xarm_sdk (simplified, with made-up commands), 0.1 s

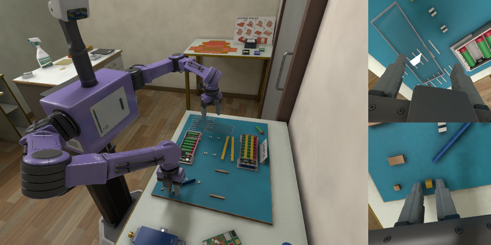R 458 -111 40, 0 0 -100, 99 13 0, 22. L 466 321 131, 0 1 -100, -64 -76 -1, 73. Base. Camera 730 -516 723, -36 72 -59, 91 42 -5
right.set_servo_cartesian([458.3, -110.6, 40.0, 179.8, 0.1, 97.6])
right.set_gripper_position(197)
left.set_servo_cartesian([466.1, 320.7, 131.5, -179.6, 0.0, -40.2])
left.set_gripper_position(664)
base.move(0.0, 0.0, 0.0)

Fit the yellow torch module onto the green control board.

right.set_servo_cartesian([458.4, -110.7, 39.9, 179.8, 0.1, 97.6])
right.set_gripper_position(0)
left.set_servo_cartesian([466.4, 320.6, 131.4, -179.6, 0.1, -40.2])
